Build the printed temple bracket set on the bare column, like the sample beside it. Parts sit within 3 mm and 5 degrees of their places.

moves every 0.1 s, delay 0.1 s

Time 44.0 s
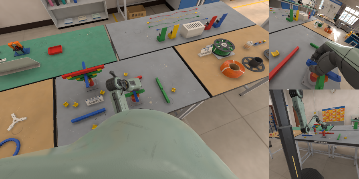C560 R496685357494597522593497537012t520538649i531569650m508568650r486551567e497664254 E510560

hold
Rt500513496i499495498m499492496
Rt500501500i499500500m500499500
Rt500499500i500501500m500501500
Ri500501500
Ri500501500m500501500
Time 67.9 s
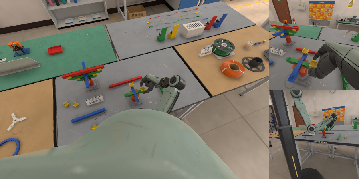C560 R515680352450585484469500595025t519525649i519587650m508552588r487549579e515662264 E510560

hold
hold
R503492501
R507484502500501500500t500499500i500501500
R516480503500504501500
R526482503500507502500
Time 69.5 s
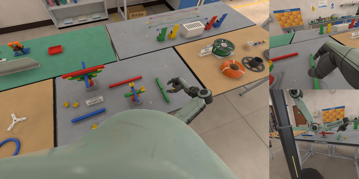C560 R565688359434574516521497598027t519524649i520588650m508553590r487548580e532657266 E510560

R543525504500514503500
R540524504500514503500
R535521504500512502500
R528517503500509502500
R519511502500507501500
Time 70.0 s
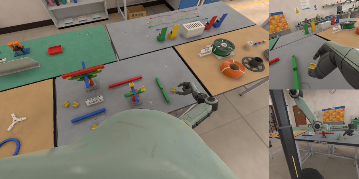C560 R587700362434568532543500590027t519524649i520588650m508553590r487548580e543653268 E510560

R511507502500505500500
R505504501
R502502500
R501501500
hold
hold
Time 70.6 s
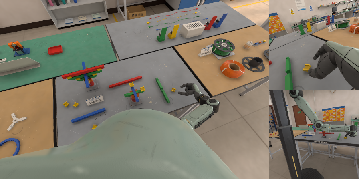C560 R592703362436568536548500588027t519524649i520588650m508553590r487548580e546651269 E510560

hold
hold
R495505503
R490510506
R488513507
R487513507
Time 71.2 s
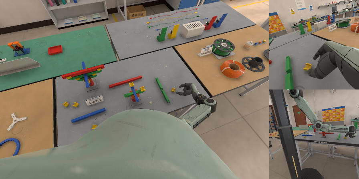C560 R590706364436568536548500588027t519524649i520588650m508553590r487548580e545651269 E510560

R487513507
R487512506t500502500i500497500
R490510506500500500500t500505500i500494500
R492508504i500494500
R496504502t500505500i500494500
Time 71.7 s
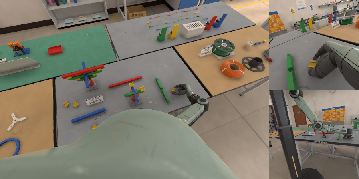C560 R583713368435568535548500588022t519527649i520585650m508553590r487548580e542652271 E510560

Rt500504500i501493500
Rt500504500i501493500
Rt500504500i501493500
Rt500501499i500497499
Rt501505499i501494498m500500498r500500499
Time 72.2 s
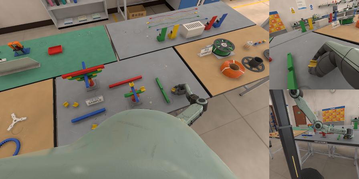C560 R582713368436568536548500588015t519531649i521577651m508553590r487548580e542652271 E510560

Rt501509498i501491497m500499496r500500496
Rt501511498i501491498
Rt501512498i501490498m500500496r500500496
Rm500500496r500500497
Rt501510498m500500496r500500497
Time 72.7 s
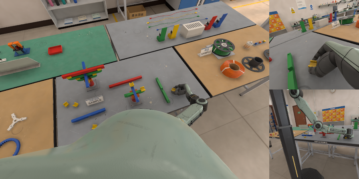C560 R582713368436568536548500588013t520532649i521576650m508552585r487548575e542652271 E510560

Ri502489497m500500496r500501497
R501499500m500500496r500501497
R506493497
R511486494m500500496r500501497
R516481491
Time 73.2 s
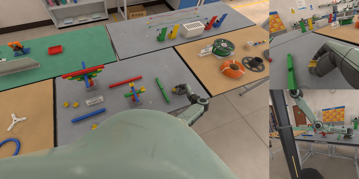C561 R584711367436568536548500588013t520532649i521576650m508552579r487549571e542652270 E510560

R514477489500499500500
R496473491500496500500i501490497m500502499r500501498
R475471492500493501500
R461471492500491501500
R456471492500490500500
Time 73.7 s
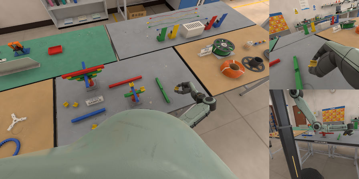C560 R581697362433568531542500591014t520532649i521576650m508554576r487551567e540654267 E510560

R454472493500489501500
R453473492500488501500
R452475492500488501500
R451477492500489501500
R451477492500488501500
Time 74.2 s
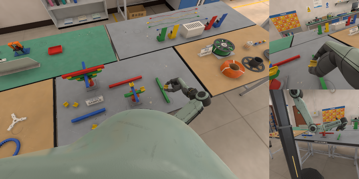C560 R555682357429569517524500597014t520532649i521576650m508554576r487551567e528659262 E510560

R451476492500488502500
R451477492500489502500
R451478491500488501500
R450482491500488501500
R448487491500488501500
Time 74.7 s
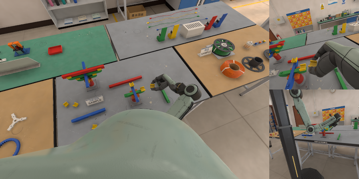C560 R529670351427569502503500600014t520532649i521576650m508554576r487551567e519662260 E510560

R446496491500488501500
R447503491500488501500
R449510491500488501500
R452515492500489501500
R459515493500491501500
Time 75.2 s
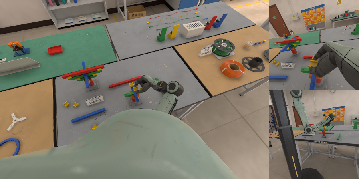C560 R503670346428569487483501598014t520532649i521576650m508554576r487551567e510664255 E510560

R467513494500492501500
R477510496500495501500
R485506498500497501500
R492503499
R497501499
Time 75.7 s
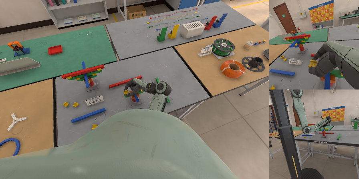C560 R486676342430568477470501595014t520532649i521576650m508554576r487551567e506665252 E510560

hold
R500500500
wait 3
R500503500
R499505499500499499500
R499506499
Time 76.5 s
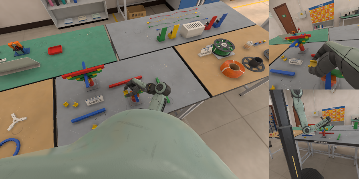C560 R486677342430568478470500595014t520532649i521576650m508554576r487551567e506665251 E510560

R500506500500500499500
R500506500
R500505500
R500503500
hold
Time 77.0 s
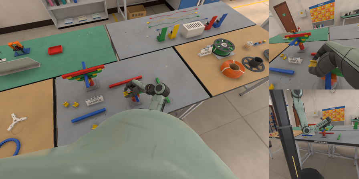C560 R486680342431569477469501595014t520532649i521576650m508554576r487551567e506665250 E510560

hold
R500500500
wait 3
Rt501505499i501495499
Rt500501500i500499500
Rt500499500i500501500
hold
Rt500499500i500501500
